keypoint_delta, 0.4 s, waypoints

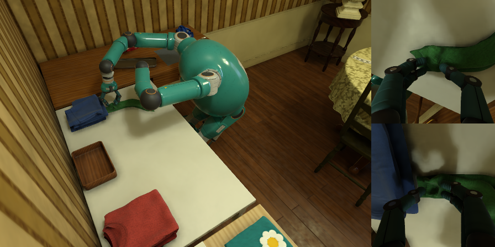R -443 918 1098, -9 99 -6, 85 11 51, 30, tips 0 -24 145, 12 23 146, -12 23 146. L -231 920 1101, 1 100 0, -90 1 44, 25, tips 0 21 145, 12 -21 146, -12 -21 146. Base. Camera 958, 0 71 71, 100 1 0

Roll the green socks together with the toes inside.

R505466504490498493497502498t500500500i500500500m500501500 L502468499495500503505500498t500502500i500498500m500497500 B500500500
